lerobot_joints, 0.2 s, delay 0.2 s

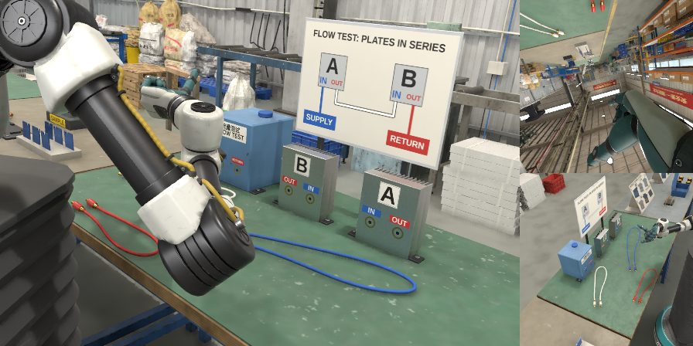R joints -16 42 123 -48 22 -34, 434 -197 1170, 87 16 47, 4 93 -38, 72, tips 15 -12 123, 16 105 124, 6 44 74, -10 40 66, -21 39 60. Torso joints 399. Base. Camera -581 -549 1347, 94 14 -33, 17 -98 7
{"j1.pos": -15.7, "j2.pos": 42.4, "j3.pos": 122.9, "j4.pos": -47.9, "j5.pos": 21.6, "j6.pos": -34.1, "grip.pos": 75, "thumb_x.pos": 15.1, "thumb_y.pos": -12.3, "thumb_z.pos": 123.0, "index_x.pos": 15.6, "index_y.pos": 105.5, "index_z.pos": 123.8, "middle_x.pos": 6.0, "middle_y.pos": 43.6, "middle_z.pos": 74.3, "ring_x.pos": -10.0, "ring_y.pos": 39.7, "ring_z.pos": 65.9, "little_x.pos": -21.4, "little_y.pos": 38.8, "little_z.pos": 59.6, "t1.pos": 398.8, "forward.pos": 0.0, "left.pos": 0.0, "turn_left.pos": 0.0}

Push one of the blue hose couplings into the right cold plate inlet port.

{"j1.pos": -17.0, "j2.pos": 45.6, "j3.pos": 122.5, "j4.pos": -22.7, "j5.pos": 7.3, "j6.pos": -18.0, "grip.pos": 75, "thumb_x.pos": 14.9, "thumb_y.pos": -12.0, "thumb_z.pos": 123.1, "index_x.pos": 15.8, "index_y.pos": 105.6, "index_z.pos": 124.2, "middle_x.pos": 6.0, "middle_y.pos": 43.6, "middle_z.pos": 74.2, "ring_x.pos": -10.0, "ring_y.pos": 39.8, "ring_z.pos": 65.9, "little_x.pos": -20.6, "little_y.pos": 39.0, "little_z.pos": 59.5, "t1.pos": 398.8, "forward.pos": 0.1, "left.pos": 0.0, "turn_left.pos": 0.0}
